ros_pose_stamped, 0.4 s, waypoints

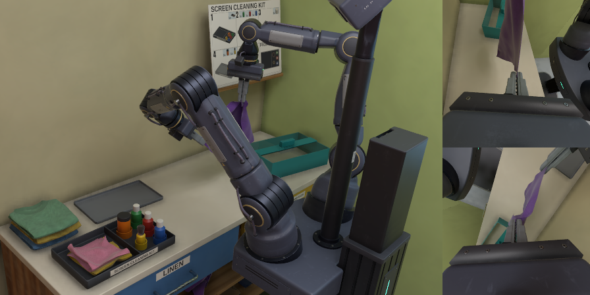R 420 -95 351, 3 2 -100, 87 49 4, 2. L 453 54 222, -22 -71 -67, -97 21 9, 2. Base. Camera -549 1070 854, 61 -68 -41, -72 -69 7
right_pose: {position: {x: 0.4201, y: -0.0952, z: 0.3509}, orientation: {x: 0.506, y: 0.862, z: 0.017, w: 0.008}}
right_gripper: {position: 0.0022}
left_pose: {position: {x: 0.4529, y: 0.0538, z: 0.2224}, orientation: {x: 0.585, y: -0.700, z: 0.224, w: 0.342}}
left_gripper: {position: 0.0018}
base: {forward: 0.0000, left: 0.0000, turn_left: 0.000}

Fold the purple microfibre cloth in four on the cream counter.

right_pose: {position: {x: 0.4059, y: -0.0985, z: 0.3163}, orientation: {x: 0.375, y: 0.927, z: 0.012, w: 0.004}}
right_gripper: {position: 0.0000}
left_pose: {position: {x: 0.4297, y: 0.0793, z: 0.2405}, orientation: {x: 0.635, y: -0.711, z: 0.170, w: 0.250}}
left_gripper: {position: 0.0025}
base: {forward: -0.0001, left: 0.0000, turn_left: 0.000}
